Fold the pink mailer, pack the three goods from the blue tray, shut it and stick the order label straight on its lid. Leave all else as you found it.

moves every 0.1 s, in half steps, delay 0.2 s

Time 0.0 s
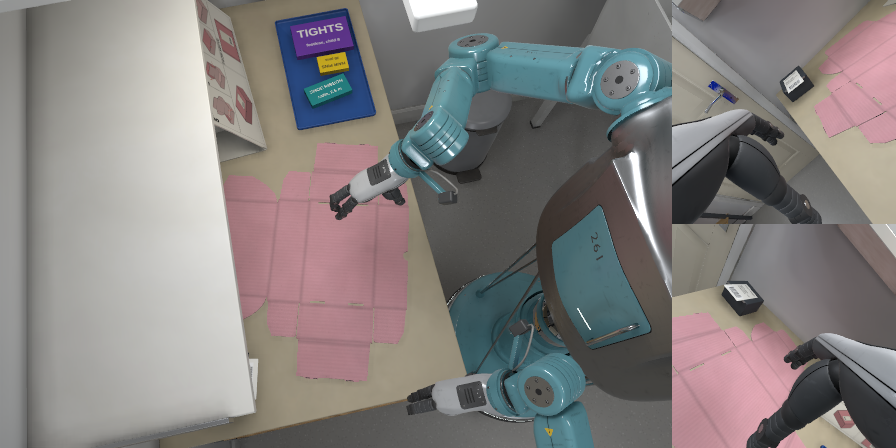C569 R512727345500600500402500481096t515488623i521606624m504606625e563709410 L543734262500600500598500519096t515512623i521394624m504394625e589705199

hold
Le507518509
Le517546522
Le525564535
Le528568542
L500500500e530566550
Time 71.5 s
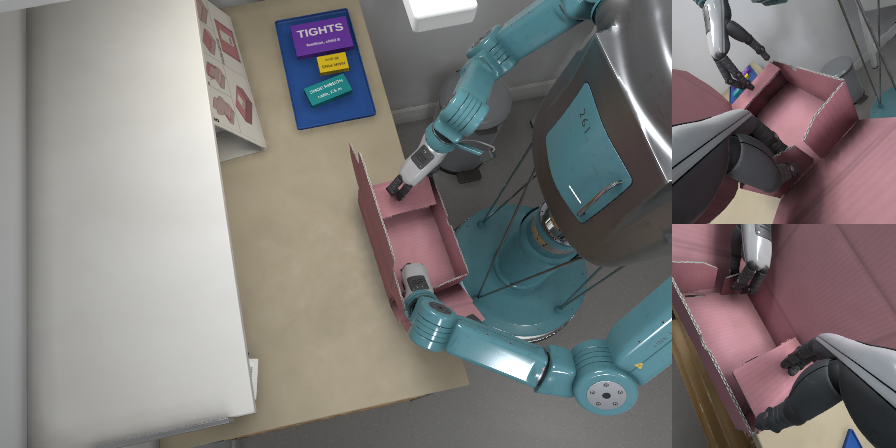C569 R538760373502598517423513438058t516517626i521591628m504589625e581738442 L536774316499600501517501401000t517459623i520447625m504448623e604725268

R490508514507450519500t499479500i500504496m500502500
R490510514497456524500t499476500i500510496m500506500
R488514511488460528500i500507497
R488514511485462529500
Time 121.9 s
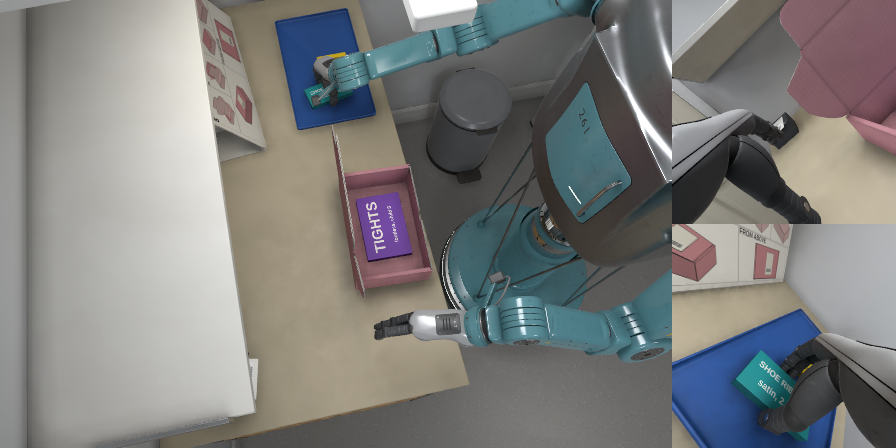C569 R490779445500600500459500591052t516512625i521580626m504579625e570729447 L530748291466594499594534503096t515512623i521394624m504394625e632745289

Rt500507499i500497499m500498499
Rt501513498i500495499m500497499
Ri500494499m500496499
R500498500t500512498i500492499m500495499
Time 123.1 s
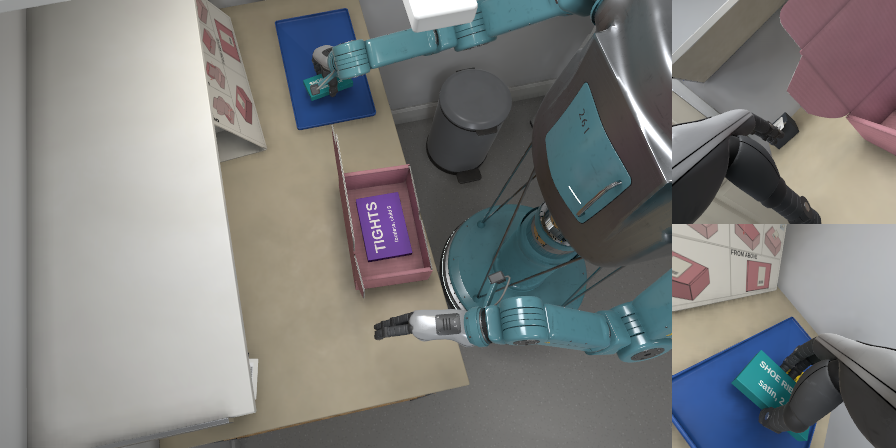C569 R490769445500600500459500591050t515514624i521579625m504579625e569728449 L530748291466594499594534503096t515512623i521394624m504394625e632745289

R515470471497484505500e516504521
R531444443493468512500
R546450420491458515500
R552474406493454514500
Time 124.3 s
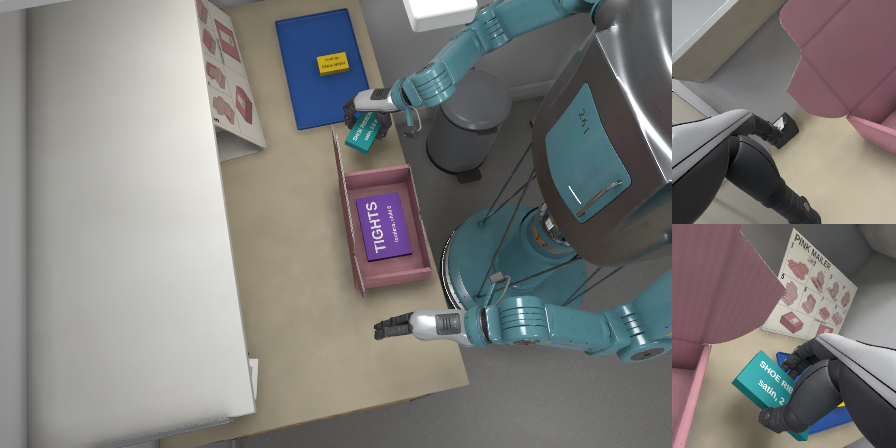C569 R514756402490599493408493538050t515514624i521579625m504578625e582734454 L530748291466594499594534503096t515512623i521394624m504394625e632745289

R517484388509452494500e458492443
R519492388509452494500e463492437
R519514396506460492500e474496440
R514538412504470493500
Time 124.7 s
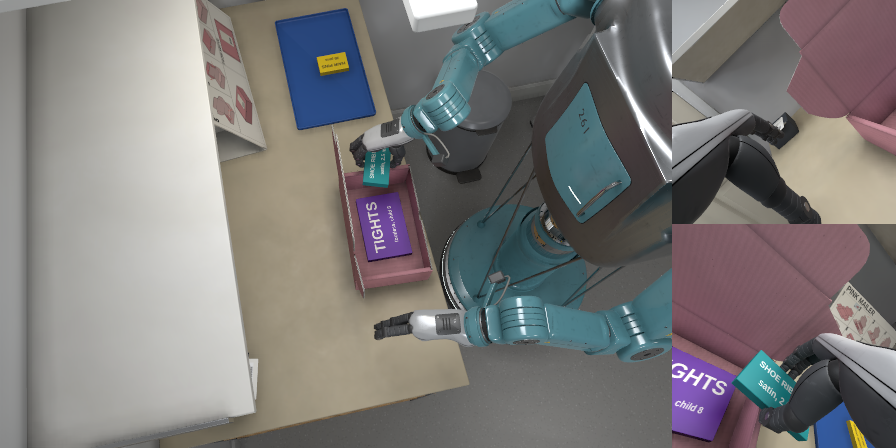C569 R518753379495600497400495504050t515514624i521579625m504578625e574733443 L530748291466594499594534503096t515512623i521394624m504394625e632745289

R507558447503484495500
R499566482501494498500
R498570499
R494566501
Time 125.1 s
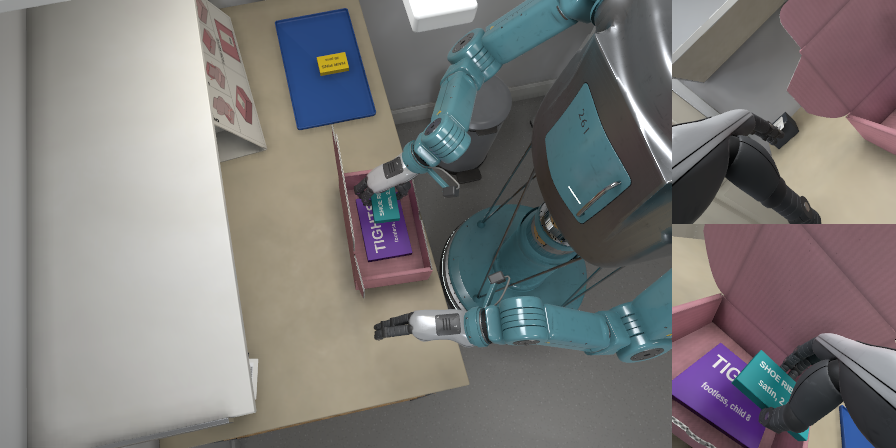C569 R521761363500600500401500486050t515514624i521579625m504578625e571733433 L530748291466594499594534503096t515512623i521394624m504394625e632745289

R498552500
R498532500t501509499i499494499m500496499
R500514500t500503500i500498500m500499500
Rt500499500i500501500m500501500
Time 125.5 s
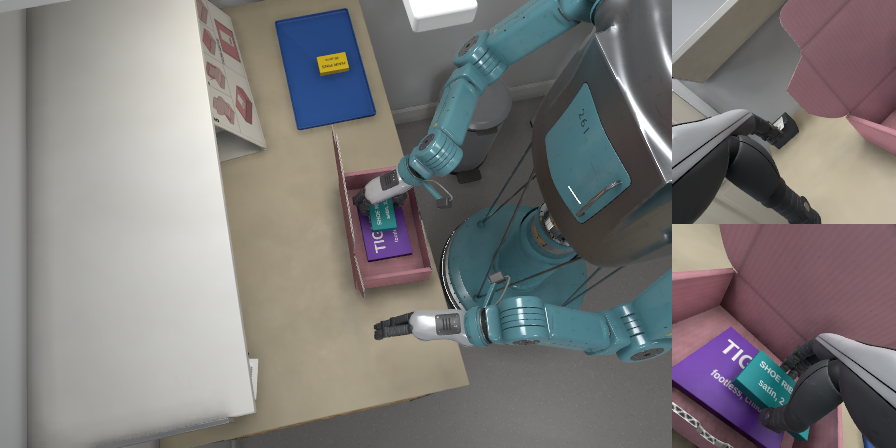C569 R520773363500600500401500486050t515514624i521579625m504578625e575736433 L530748291466594499594534503096t515512623i521394624m504394625e632745289

Rt500499500i500502500m500502500
Rt500499500i500502500m500502500
Rt500498500i500502500m500502500
Rt500494500i500505500m500505500
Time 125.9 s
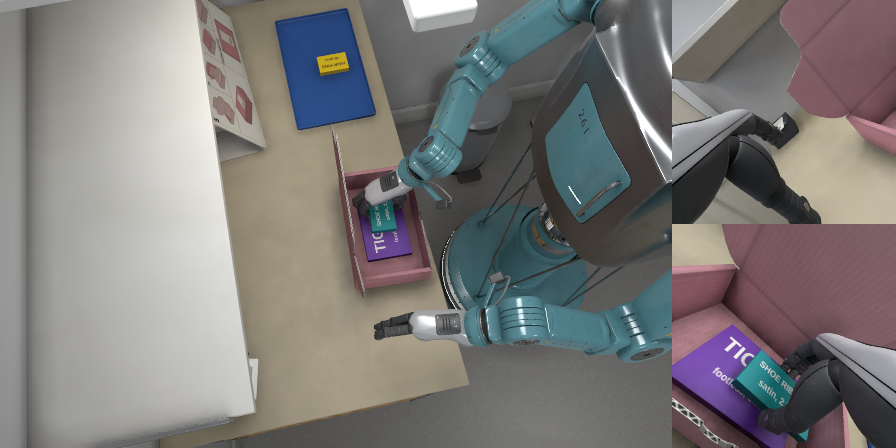C569 R520774363500600500401500486053t515512624i521580625m504580625e576736433 L530748291466594499594534503096t515512623i521394624m504394625e632745289

Rt500495500i500505500m500505500
Rt500497500
hold
R500494502
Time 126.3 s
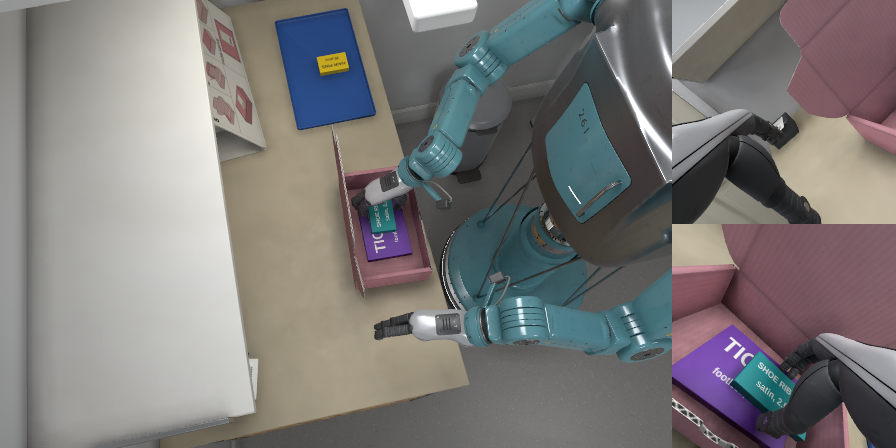C569 R520774363500600500401500486063t515507624i521585625m504585625e576736433 L530748291466594499594534503096t515512623i521394624m504394625e632745289

R502460501
R504420501e475484500
R508400500
R511406501
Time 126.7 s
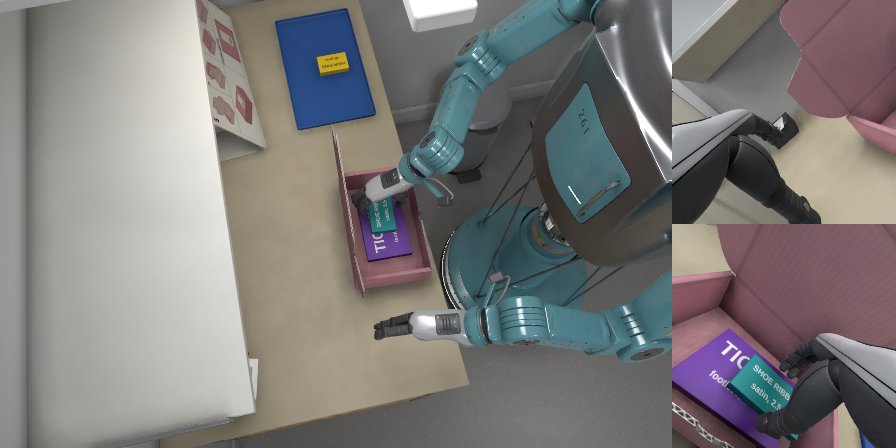C569 R521769364500600500401500486064t515507624i521586625m504586625e575736433 L530748291466594499594534503096t515512623i521394624m504394625e632745289

R508442500
R502478501
hold
hold
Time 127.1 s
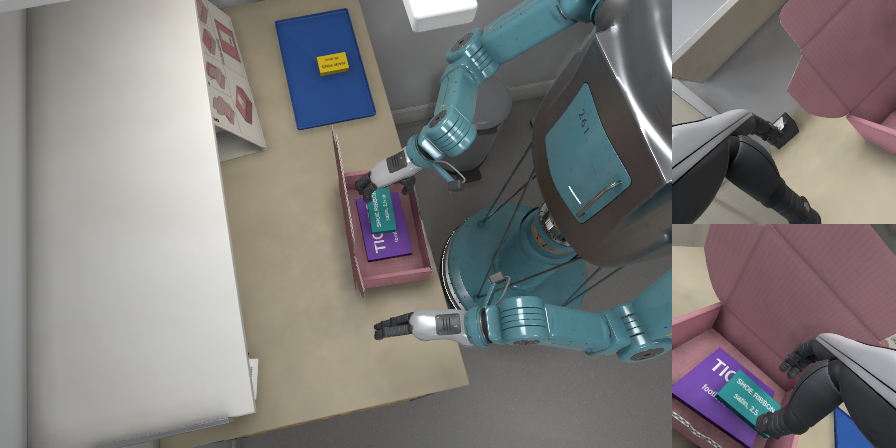C569 R523753364500600500401500486064t515507624i521586625m504586625e570733432 L530748291466594499594534503096t515512623i521394624m504394625e632745289

hold
R498490540492512502500t500496500i500504500m500504500
R494482582486524503500
R492494607484534502500t500497500
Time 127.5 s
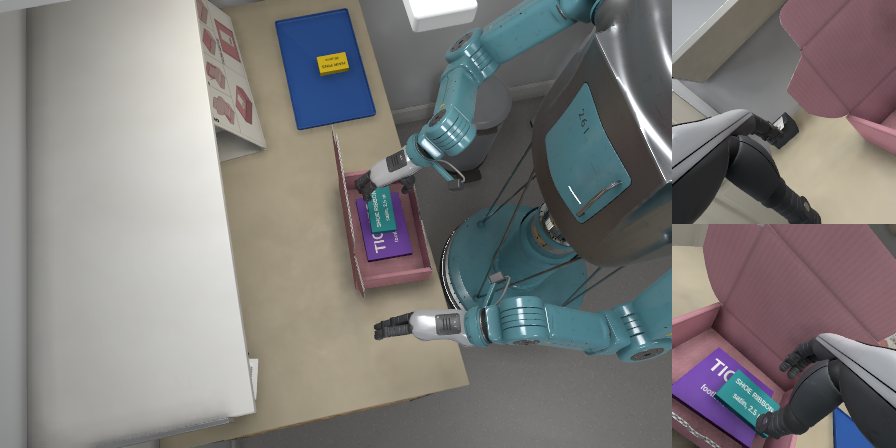C569 R522752366499600498401499489065t515507624i521587625m504586625e571733434 L530748291466594499594534503096t515512623i521394624m504394625e632745289

R490512608486538502500e545506579
R490518606488542503500e546502575
R489514608490542502500
R482510608492542502500
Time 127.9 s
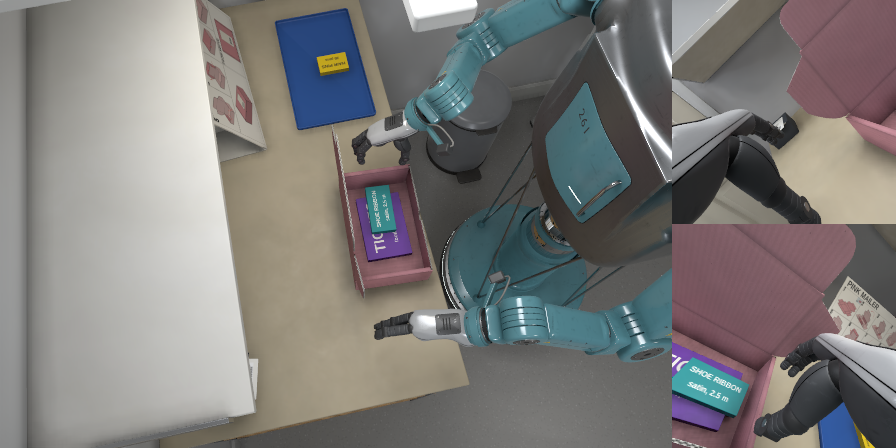C569 R520753386496599489401498511071t515504624i521590625m504590625e577734446 L530748291466594499594534503096t515512623i521394624m504394625e632745289

R475508605495542503500
R466510602499542502500
R461512599499542502500e511490528
R459512599499544502500e504490522
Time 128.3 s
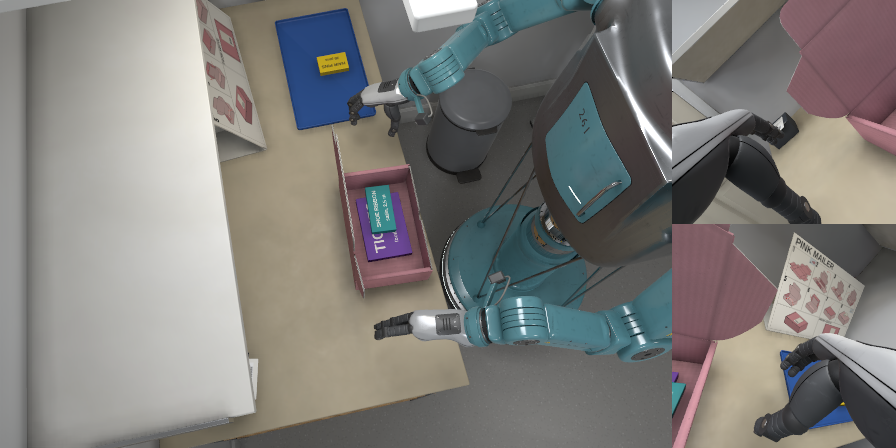C569 R516755408490598485409497541071t515504624i521590625m504590625e586733459 L530748291466594499594534503096t515512623i521394624m504394625e632745289

R459512597500544502500e502492514
R460510595500542502500e498494507
R462504592501542504500e493494504
R465502596499546502500e488494503
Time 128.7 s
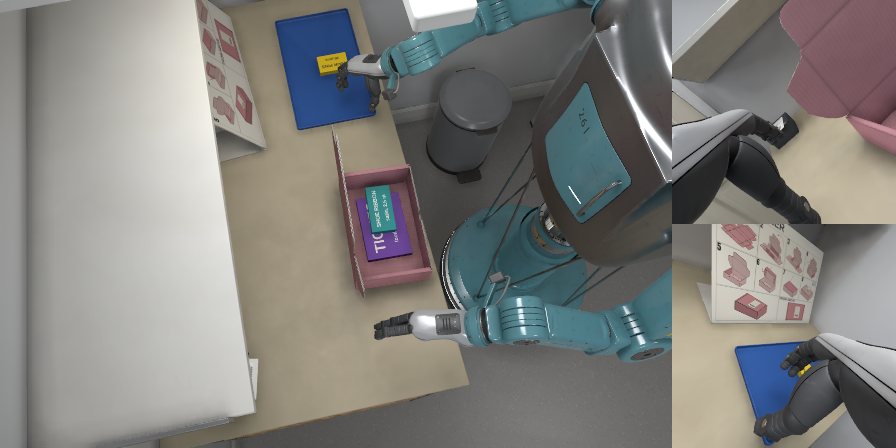C569 R507757429485598488426497567071t515504624i521590625m504590625e587732463 L530748291466594499594534503096t515512623i521394624m504394625e632745289

R466500600497548503500
R466504602497550503500
R468510599496550501500
R472532586496542499500
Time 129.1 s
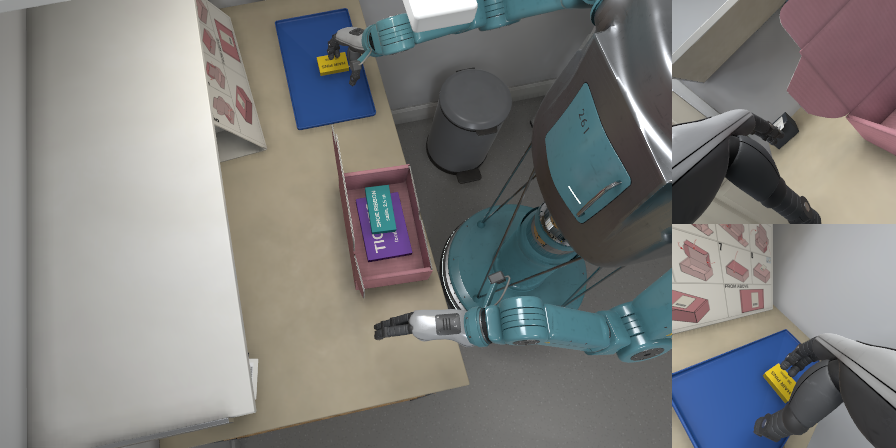C569 R499758449480598492452497588071t515504624i521590625m504590625e585730464 L530748291466594499594534503096t515512623i521394624m504394625e632745289

R479550570496530501500
R488540540500516500500
hold
R500502500
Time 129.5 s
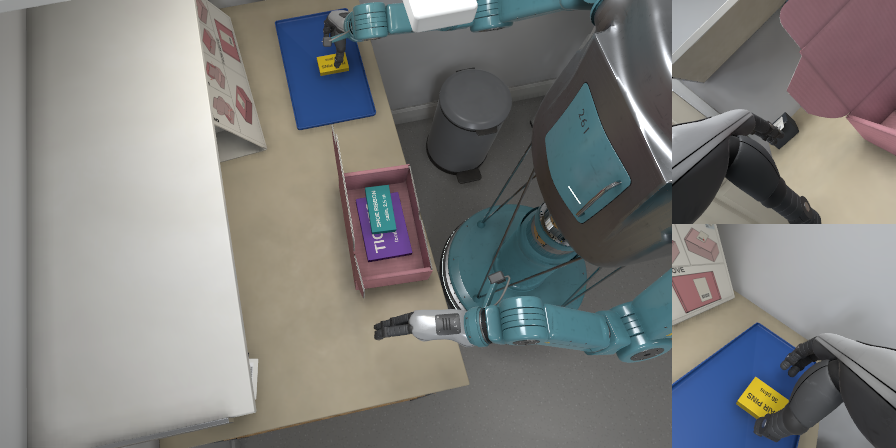C569 R494765467478597495478501598071t515504624i521590625m504590625e581729461 L530748291466594499594534503096t515512623i521394624m504394625e632745289

hold
hold
R498538499500502502500
R495572497500504502500e504510484
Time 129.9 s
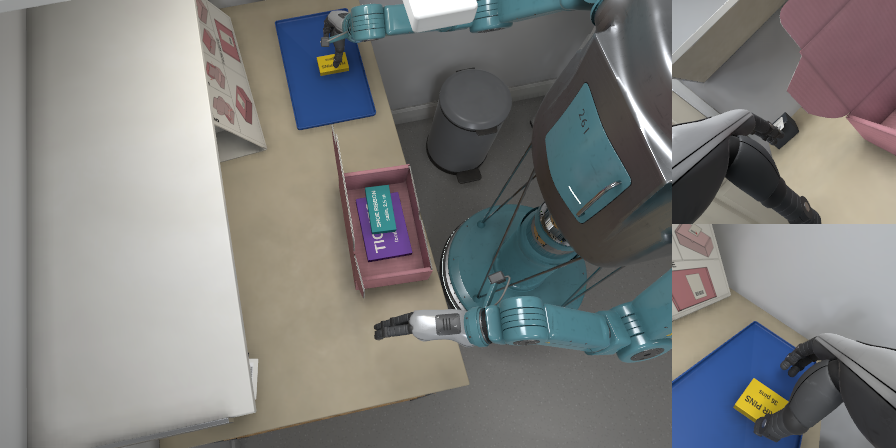C569 R494766467478598495478500598071t515504624i521590625m504590625e581730461 L530748291466594499594534503096t515512623i521394624m504394625e632745289

R497570497
R500540500
R502518500
R500506500
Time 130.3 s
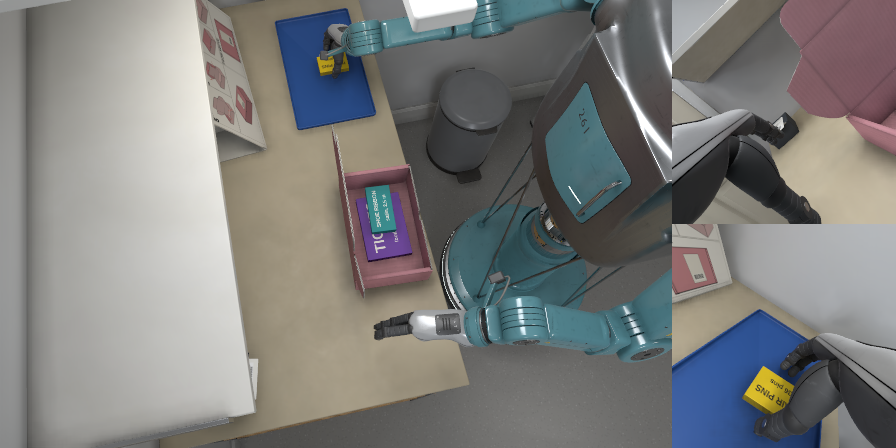C569 R493777467478597496480500598071t515504624i521590625m504590625e581731459 L530748291466594499594534503096t515512623i521394624m504394625e632745289

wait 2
Rt500503500i500496500m500497500
Rt500505500i500494500m500495500
Ri500494500
Rt500505500i500494500m500495500
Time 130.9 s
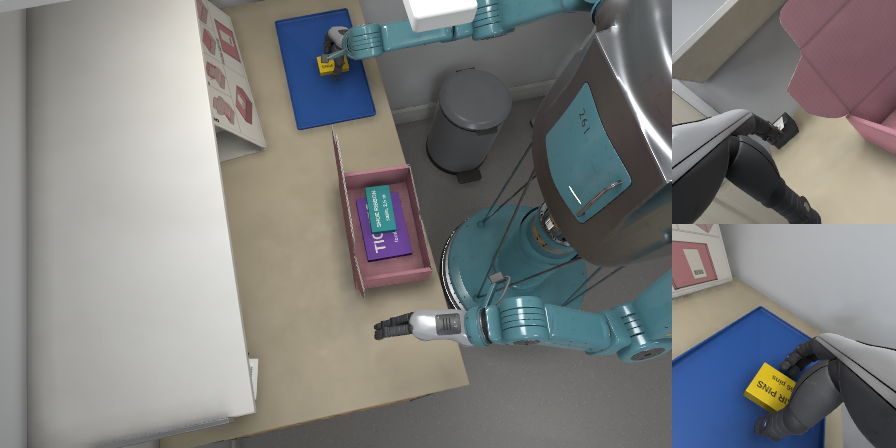C569 R493778467477597496480499598067t515506624i521587625m504588625e582731458 L530748291466594499594534503096t515512623i521394624m504394625e632745289

Rt500504500i500495500m500495500
Rt500504500i500495500
Rt500504500i500495500m500495501
Rt500504500i500495500m500496501
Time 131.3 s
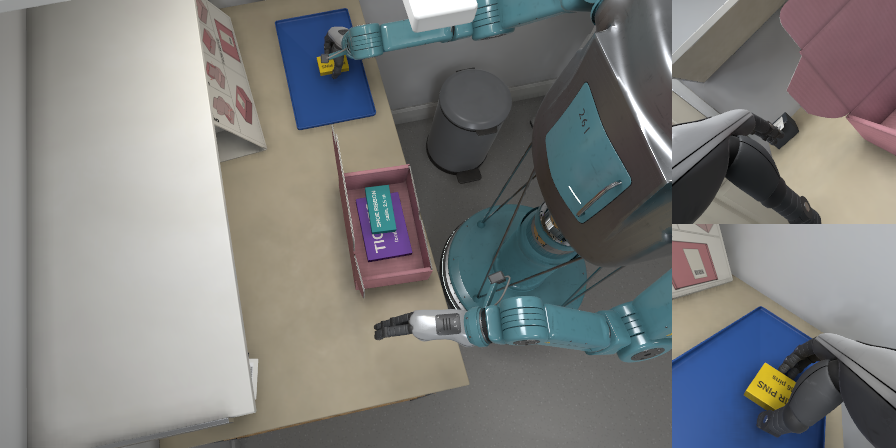C569 R493778467477597496480499598057t516510624i521581625m504584625e582731458 L530748291466594499594534503096t515512623i521394624m504394625e632745289

Rt499504500i500495500m500495500
Rt499504500i500496500m500495500
Rt500499500i500501500m500495500
Rm500495500
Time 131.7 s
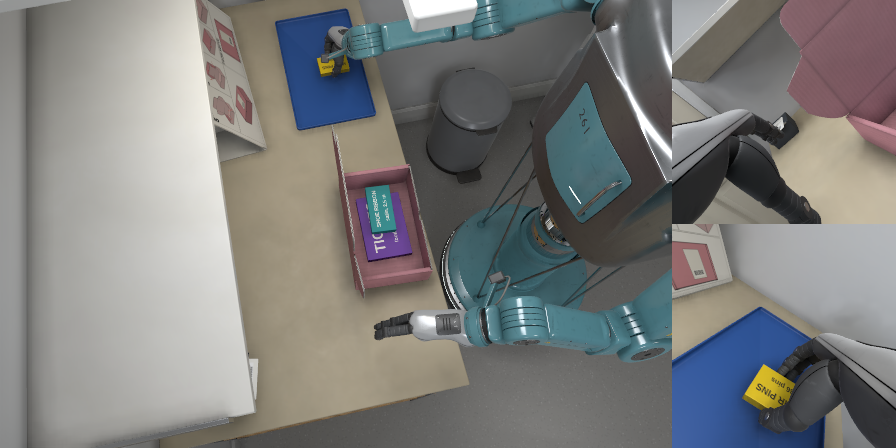C569 R493778467477597496480499598048t515514625i521576625m504578625e582731458 L530748291466594499594534503096t515512623i521394624m504394625e632745289

Rm500495500
Rt500503500i500499500m500501500
Rt500509499i500495500m500501500
Rt500514498i500492499m500499499
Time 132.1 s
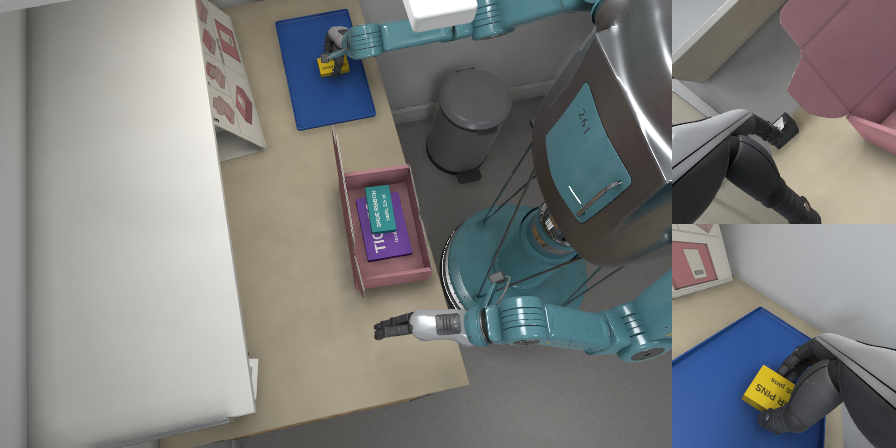C569 R493778467477597496480499598049t515512625i521577625m504575625e582731458 L530748291466594499594534503096t515512623i521394624m504394625e632745289

R500498500m500497499
R500482502t500512499i500492499m500495500
R500462502
R498452500m500495499
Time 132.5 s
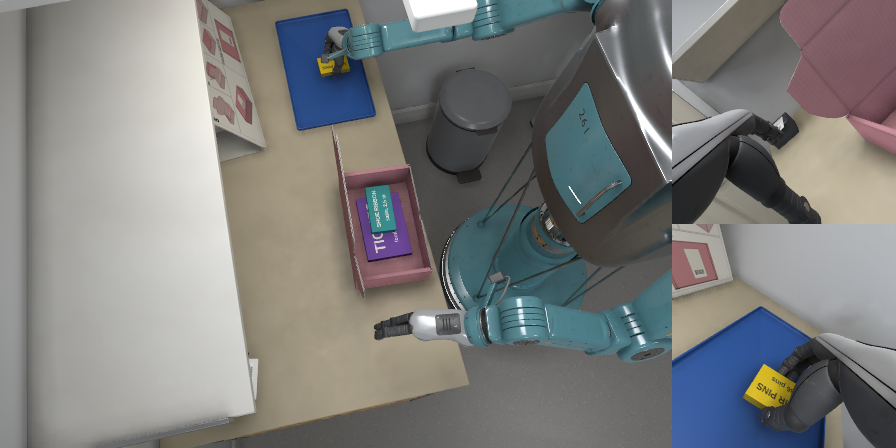C569 R493778466478597496480500598045t515516624i521576625m504577625e582732458 L530748291466594499594534503096t515512623i521394624m504394625e632745289

R500454498
R500470500
hold
hold
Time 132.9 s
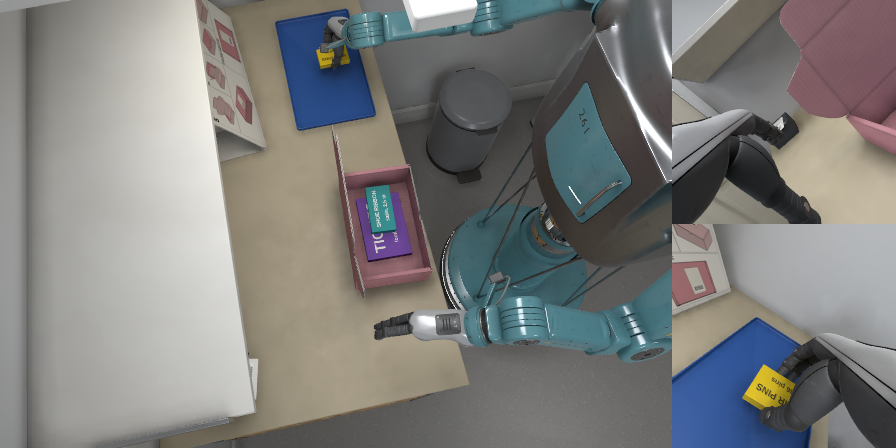C569 R493769466477597496480500598045t515515624i521575625m504576625e581730460 L530748291466594499594534503096t515512623i521394624m504394625e632745289

hold
R510470468498490499500
R523442436498480499500
R531444413498470500500e515504509
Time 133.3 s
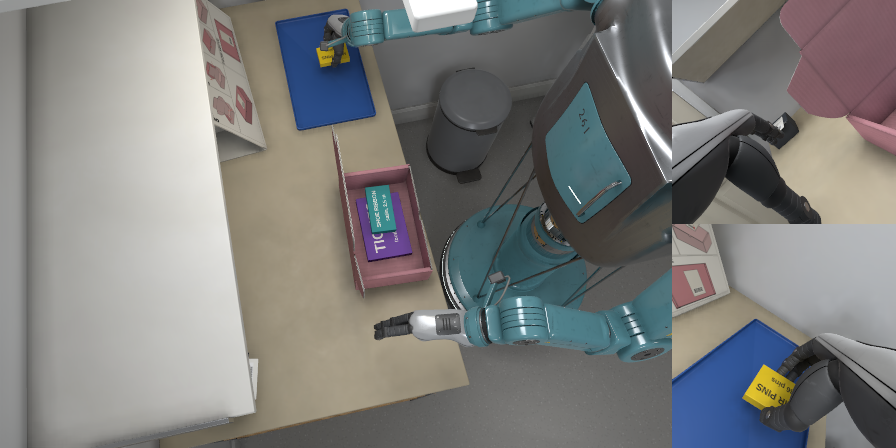C569 R494768466478597495480500598045t515515624i521575625m504576625e581730460 L530748291466594499594534503096t515512623i521394624m504394625e632745289

R535466404498464500500e518506506
R536482400498460500500e519510501
R535486396498458500500e517512496
R537490395499458502500e517512494
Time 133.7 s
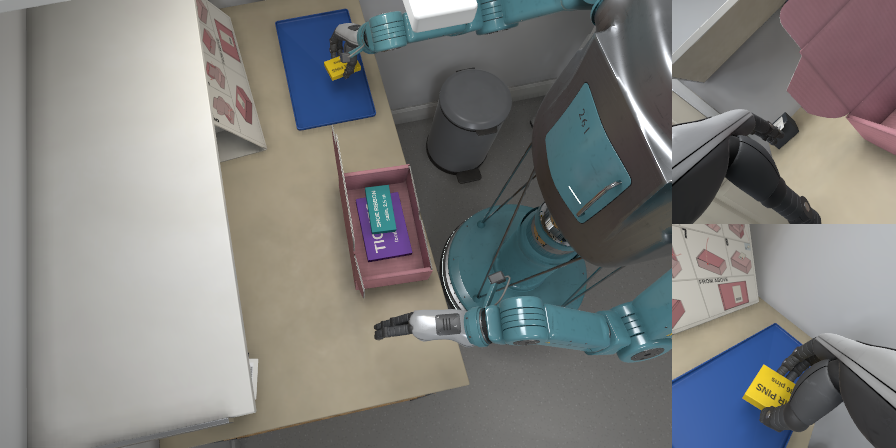C569 R500758448479597489458501591045t515515624i521575625m504576625e584731462 L530748291466594499594534503096t515512623i521394624m504394625e632745289

R538492397501458504500e515510494
R537494404501458504500
R533492405501458506500
R530492401501458506500
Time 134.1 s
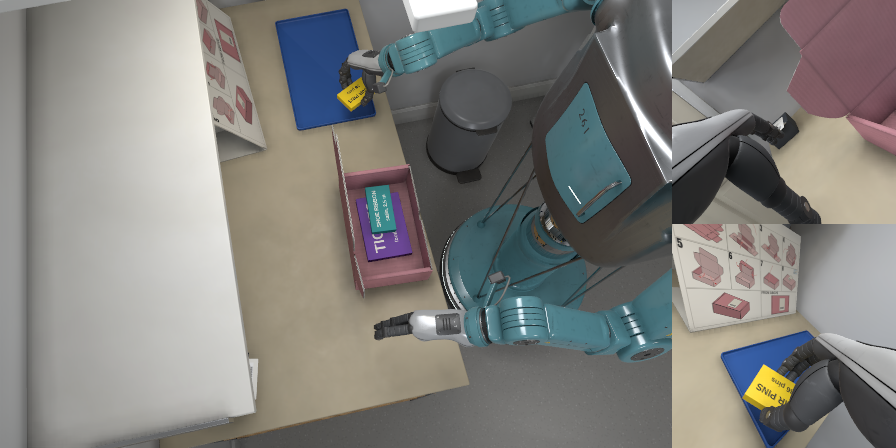C569 R508756426481597484433499574045t515515624i521575625m504576625e587733460 L530748291466594499594534503096t515512623i521394624m504394625e632745289

R527492398501458506500
R523492395501458506500e485506475
R520492394503458505500e478504471
R518492392503458503500e474504461
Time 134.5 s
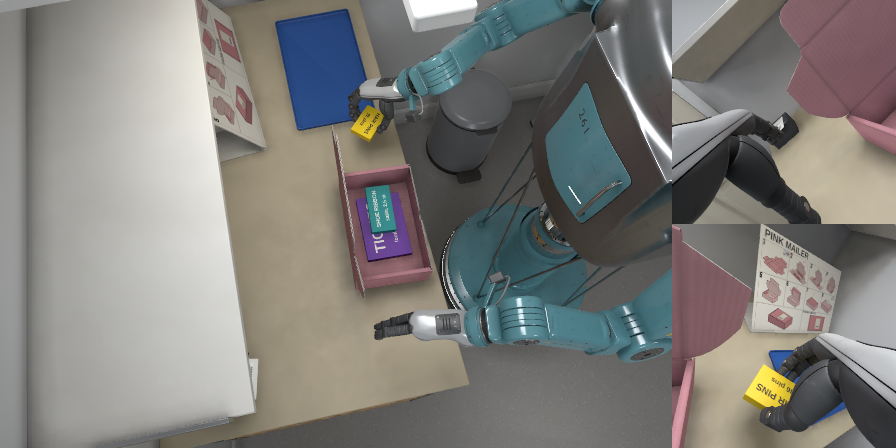C569 R515754402482596480412494547045t515515624i521575625m504576625e587736455 L530748291466594499594534503096t515512623i521394624m504394625e632745289

R516492393503460503500e472504454
R513492391504462501500t502512499e468502448
R514492393504462499500e467500442
R516490393503464497500e468496438
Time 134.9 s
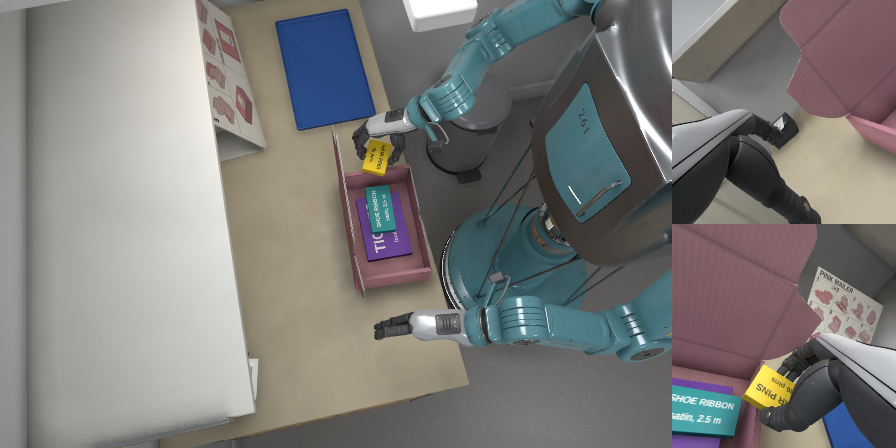C569 R518753382486597478403491523045t515515624i521575625m504576625e583736449 L530748291466594499594534503096t515512623i521394624m504394625e632745289

R516492393501466496500e469494434
R515496391500468494500e470490431
R516504393500470492500
R516520403499480490500t500512498
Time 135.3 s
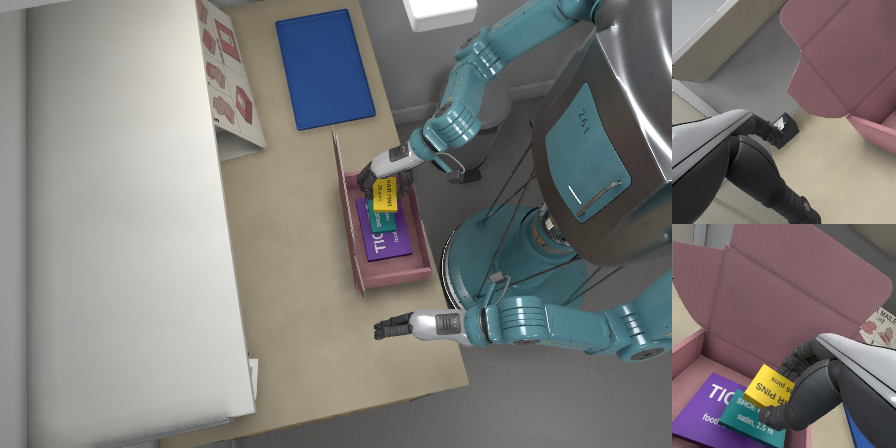C569 R522751357495597478400494495045t516515625i521575625m504575625e574735432 L530748291466594499594534503096t515512623i521394624m504394625e632745289

R514540418498492490500
R507558449
R499568482500500498500
R494570500
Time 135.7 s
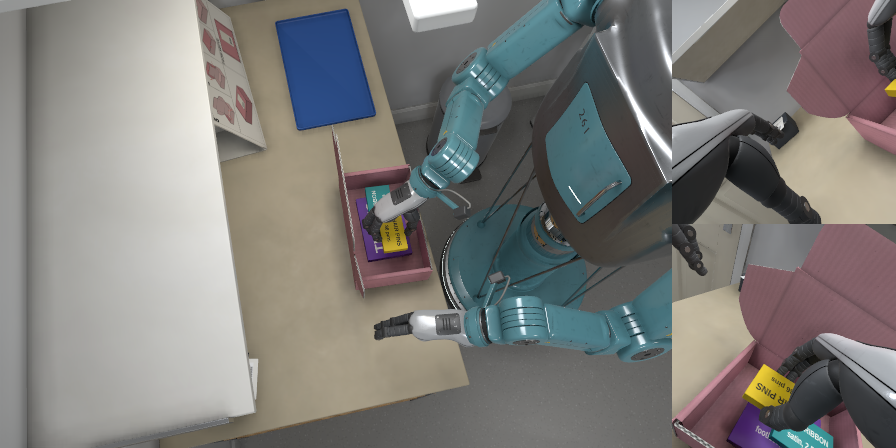C569 R525759340503597478401500485045t516515624i521575625m504576625e574735420 L530748291466594499594534503096t515512623i521394624m504394625e632745289

R494566501
R498550500e508506508
R500530500t500509499i499494499m500497500
R500514502t500503500i500498500m500499500
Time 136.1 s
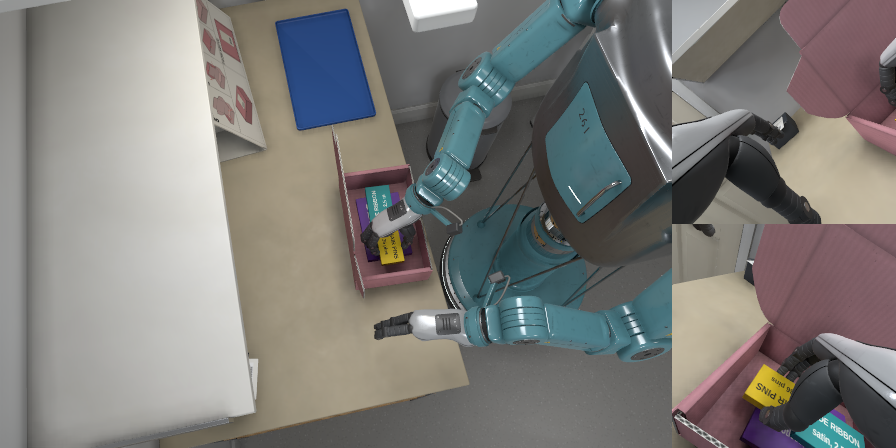C569 R524771339503597478401500485045t516515624i521575625m504576625e577737420 L530748291466594499594534503096t515512623i521394624m504394625e632745289

R500506502t500499500i500501500m500501500
Rt500499500i500501500m500501500
Rt500498500i500502500m500502500
Rt500498500i500502500m500503500
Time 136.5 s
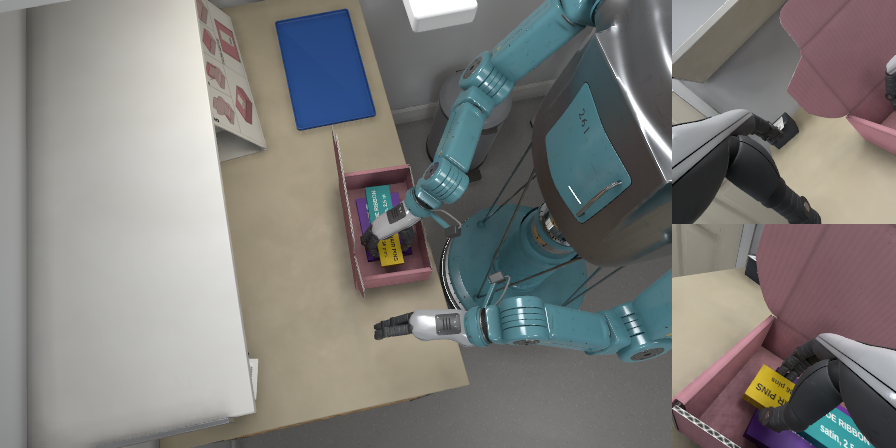C569 R524774340503597478401500486048t516514625i521576626m504577625e577737421 L530748291466594499594534503096t515512623i521394624m504394625e632745289

Rt500495500i500507500m500506500
Rt500496500
Rt500498500m500504500
hold
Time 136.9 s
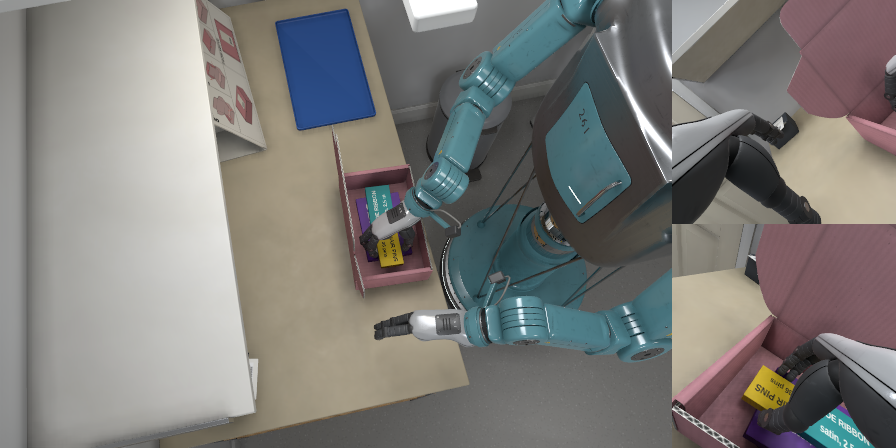C569 R524774340503597478401500486057t515510625i521582626m504582625e577737421 L530748291466594499594534503096t515512623i521394624m504394625e632745289

R500492500
R502458500
R504422501
R509402502
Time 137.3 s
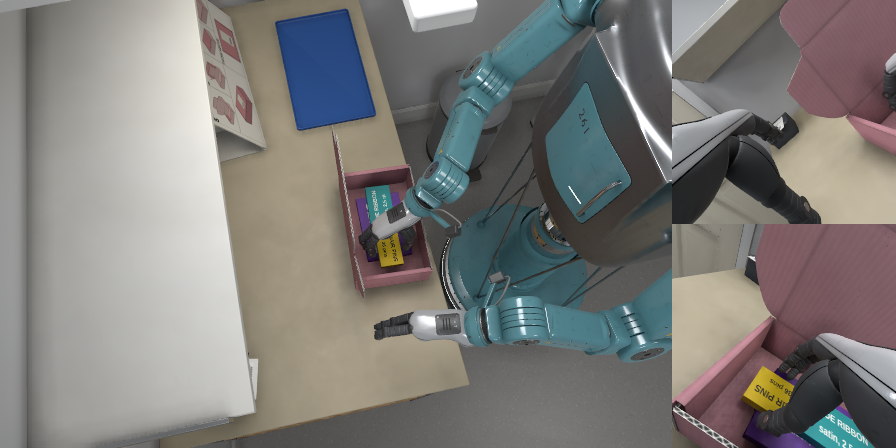C569 R524772340503597478401500486059t515509625i521584626m504583625e577737421 L530748291466594499594534503096t515512623i521394624m504394625e632745289

R511406501
R508440500e482488492
R504476499
hold
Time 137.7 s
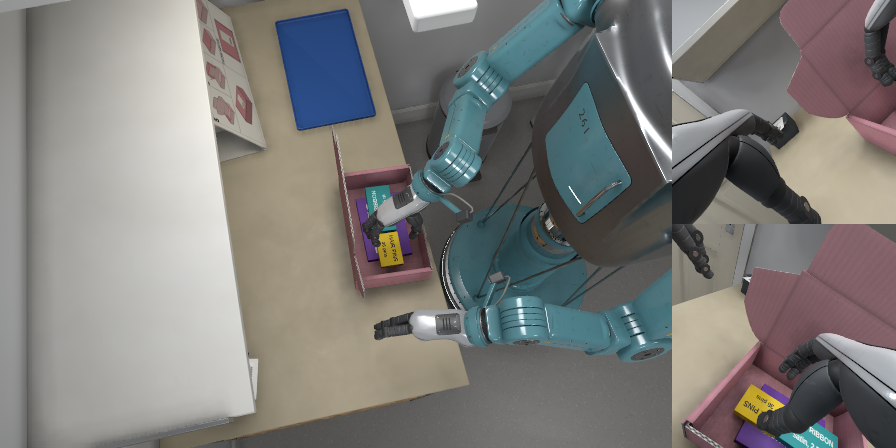C569 R526754340503597477401499486059t515509625i521584626m504583625e574735419 L530748291466594499594534503096t515512623i521394624m504394625e632745289

R500500500
hold
Ri500501500
Rt500495501i500507501m500504501
Rt500487501i500515501m500511501
Rt500481499i500516500m500518500
Rt500483497i500514497m500519499
